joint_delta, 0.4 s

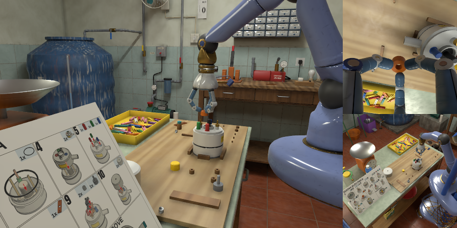R joints -47 23 -41 109 18 54 -97, 473 92 139, 1 0 -100, -7 100 -1, 22, tips 0 -21 132, 16 9 133, -16 9 132. Torso joints 489. Base. Camera -21 918 371, 60 -76 -25, -78 -62 1

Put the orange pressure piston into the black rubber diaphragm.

R398417539545425510526485t500502499i497498498m504498497 B500500500
